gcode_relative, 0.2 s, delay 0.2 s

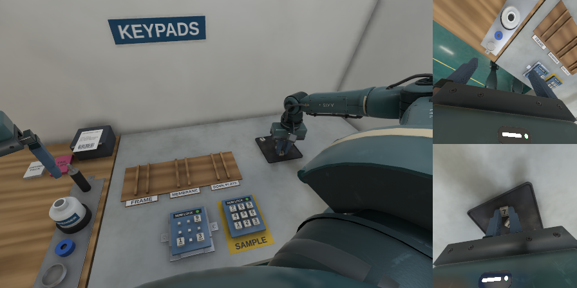R 355 -584 23, 0 -1 -100, 62 78 0, 17. L 452 94 273, 0 0 -100, 0 -100 0, 110. Base. Head -39 42. Camera 95 -52 540, 58 -46 -67, -62 -78 0

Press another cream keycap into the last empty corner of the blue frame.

T1 G91 G1 X-0.9 Y24.2 Z16.3 A0.0 B-0.1 C-8.7 S8.7
